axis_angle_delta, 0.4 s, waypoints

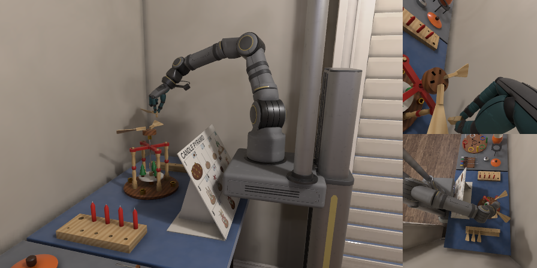R 533 -112 320, 22 -14 -97, 61 79 2, 0, tips 12 27 105, 14 43 105, 6 38 53. Base. Camera -5 1032 537, 27 -93 -25, -96 -28 0

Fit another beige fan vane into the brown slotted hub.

position: 1.1 6.9 -2.7; rotation: 0.00 -0.09 1.00 12.4; gripper: 0.0; thumb: 0.3 1.0 -0.3; index: 0.1 -0.4 -0.2; middle: 0.0 0.0 -0.1
base: 0.0 0.0 0.0
